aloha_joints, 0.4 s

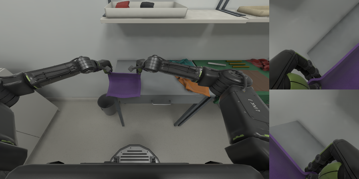R joints 83 28 -88 94 38 -59 64, 608 -29 870, 26 8 -96, 92 27 27, 0, tips 16 37 126, 24 48 125, 5 50 127, -10 43 56, -22 42 51. L joints 85 49 -92 100 46 -45 53, 608 180 865, 26 -7 -96, -93 26 -27, 0, tips 16 -41 123, 23 -55 125, 6 -54 124, -10 -43 56, -22 -42 51. Torso joints 315. Base. Head 0 50. Camera 100 1 1279, 64 0 -77, 0 -100 0
[1.489, 0.863, -1.608, 1.739, 0.806, -0.790, 0.932, 0.00, 0.016, -0.041, 0.123, 0.023, -0.055, 0.125, 0.006, -0.054, 0.124, -0.010, -0.043, 0.056, -0.022, -0.042, 0.051, 1.445, 0.481, -1.536, 1.647, 0.655, -1.027, 1.123, 0.00, 0.016, 0.037, 0.126, 0.024, 0.048, 0.125, 0.005, 0.050, 0.127, -0.010, 0.043, 0.056, -0.022, 0.042, 0.051, 0.315, 0.000, 0.000, 0.000, 0.000, 0.870]

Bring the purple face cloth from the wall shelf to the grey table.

[1.389, 0.966, -1.553, 1.926, 0.537, -0.785, 1.115, 0.00, 0.017, -0.051, 0.119, 0.022, -0.048, 0.122, 0.006, -0.051, 0.122, -0.010, -0.043, 0.056, -0.021, -0.041, 0.051, 1.377, 0.550, -1.527, 1.845, 0.418, -1.086, 1.276, 0.00, 0.017, 0.056, 0.119, 0.021, 0.040, 0.122, 0.005, 0.040, 0.122, -0.010, 0.043, 0.056, -0.022, 0.042, 0.050, 0.315, 0.000, 0.000, 0.000, 0.000, 0.870]
